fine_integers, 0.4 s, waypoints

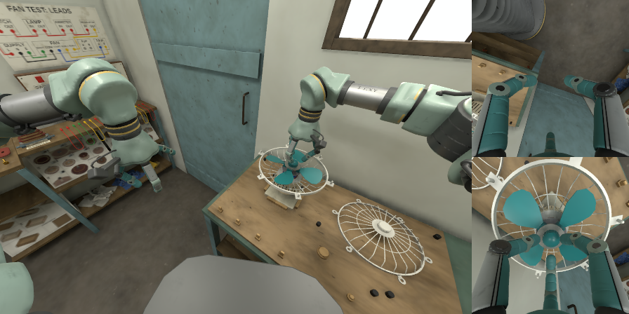R 570 -145 231, 0 0 -100, 24 97 0, 38, tips 0 -27 146, 24 13 146, -23 14 146. L 364 278 270, 0 0 -100, -38 92 0, 102, tips 0 34 146, 29 -17 146, -95 -55 130. Base. Camera 111 12 593, 76 10 -64, 13 -99 0
57036,-14480,23081,3802,31151,-72,3811,0,-2729,14566,2379,1276,14578,-2264,1448,14590,36381,27756,26960,6147,-30805,-47,10194,0,3384,14642,2895,-1669,14645,-9512,-5457,12956,0,0,0

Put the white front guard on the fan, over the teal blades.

53543,-22031,25488,3598,31171,-95,4593,0,-3093,14649,2675,1555,14689,-2604,1564,14618,36347,27783,26971,6148,-30813,-55,10204,0,3414,14616,2835,-1631,14652,-9509,-5452,12962,5,6,3
